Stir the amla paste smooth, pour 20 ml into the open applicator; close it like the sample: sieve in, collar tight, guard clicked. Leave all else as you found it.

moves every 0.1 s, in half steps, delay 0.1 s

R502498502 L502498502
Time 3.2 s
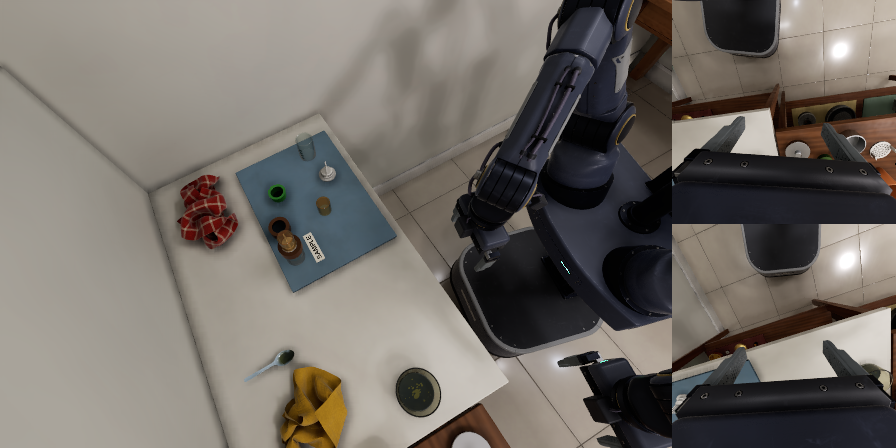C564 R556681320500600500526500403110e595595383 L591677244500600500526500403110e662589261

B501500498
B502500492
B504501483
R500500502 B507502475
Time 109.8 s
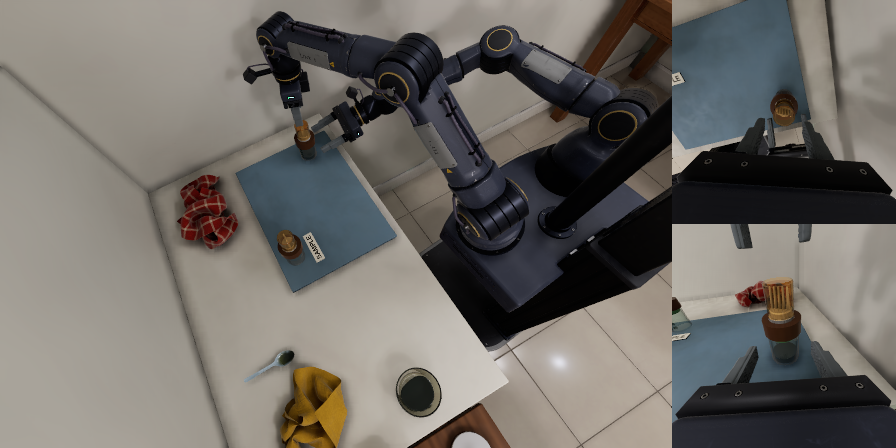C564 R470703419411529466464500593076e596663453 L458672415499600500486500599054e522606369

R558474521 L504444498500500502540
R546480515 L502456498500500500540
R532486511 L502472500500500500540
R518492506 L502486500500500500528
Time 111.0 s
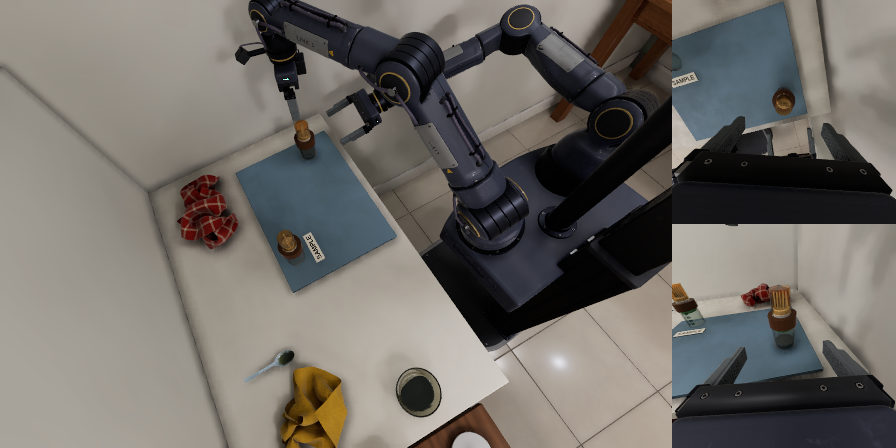C564 R480699424411529466464500593110e606658460 L458662415499600500486500599110e522606368

hold
hold
hold
hold
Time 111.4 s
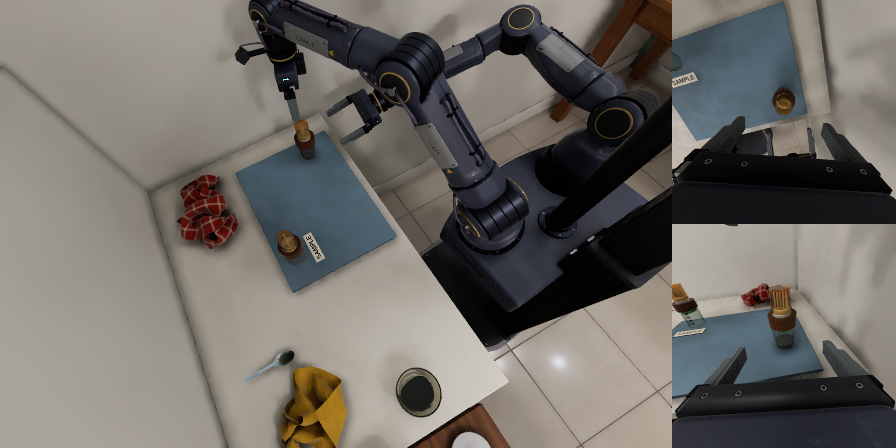C564 R480699424411529466464500593110e606658460 L458662415499600500486500599110e522606368

hold
hold
hold
hold
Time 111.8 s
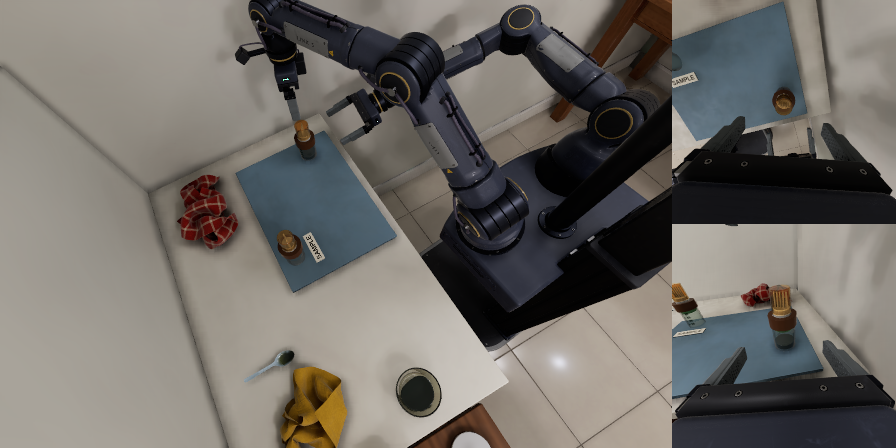C564 R480699424411529465464500593110e606658460 L458662415499600500486500599110e522606368

hold
hold
hold
hold
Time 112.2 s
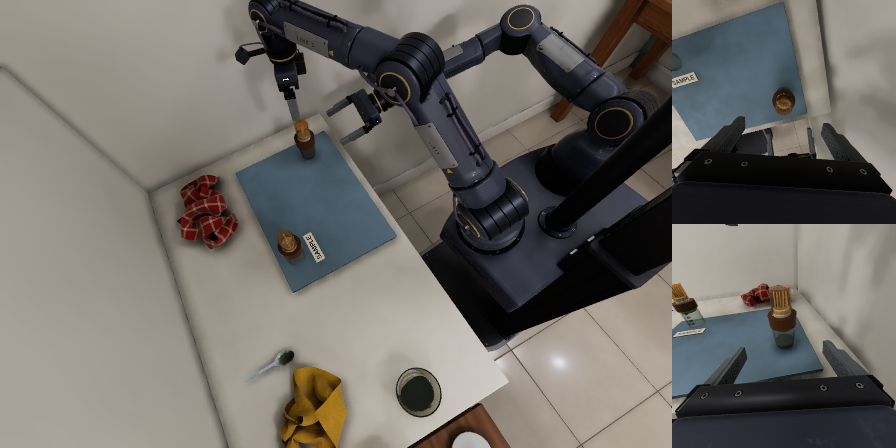C564 R480699424411529465464500593110e606658460 L458662415499600500486500599110e522606368

done
